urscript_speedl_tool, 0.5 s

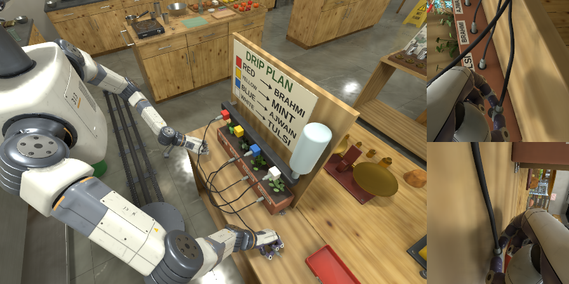R 197 882 160, 55 64 -53, 70 0 72, 4, tips 17 33 107, 18 60 108, 6 44 74, -10 41 66, -21 39 59. L -87 828 649, 52 64 56, -73 0 68, 3, tips 18 -33 106, 18 -58 108, 7 -46 63, -10 -44 55, -22 -42 51. Base. Camera 885, -4 77 64, 100 5 0

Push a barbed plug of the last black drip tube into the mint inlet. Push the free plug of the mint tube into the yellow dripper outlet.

speedl(in_tool([0.000, 0.000, 0.000, 0.00, 0.00, 0.00]), a=5) # right
rq_move(255) # right
set_thumb([0.004, 0.032, -0.018]) # right
set_index([0.007, -0.028, -0.020]) # right
set_middle([0.000, 0.000, -0.006]) # right
set_ring([0.000, 0.000, -0.004]) # right
set_little([0.002, 0.002, -0.004]) # right
speedl(in_tool([0.000, 0.000, 0.000, 0.00, 0.00, 0.00]), a=5) # left
rq_move(255) # left
set_thumb([0.000, 0.000, 0.000]) # left
set_index([0.000, 0.000, 0.000]) # left
set_middle([0.000, 0.000, 0.000]) # left
set_ring([0.000, 0.000, 0.000]) # left
set_little([0.000, 0.000, 0.000]) # left
set_base([0.000, 0.000, 0.000])
